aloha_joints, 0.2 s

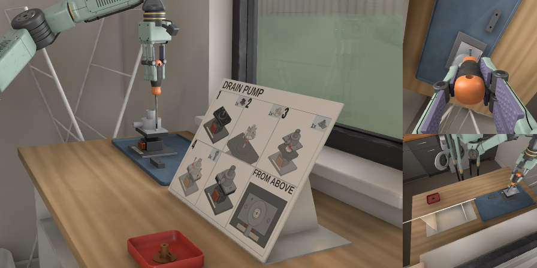R joints -44 120 78 76 63 107 39, 756 -5 249, 1 0 -100, -98 -21 -1, 31. Torso joints 618. Base. Camera -21 -1272 403, 58 78 -22, 80 -60 0
[-0.760, 2.097, 1.368, 1.319, 1.092, 1.863, 0.673, 0.25, 0.618, 0.000, 0.000, 0.000]

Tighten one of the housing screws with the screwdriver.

[-0.761, 2.108, 1.383, 1.317, 1.083, 1.855, 0.165, 0.00, 0.619, 0.000, 0.000, 0.000]
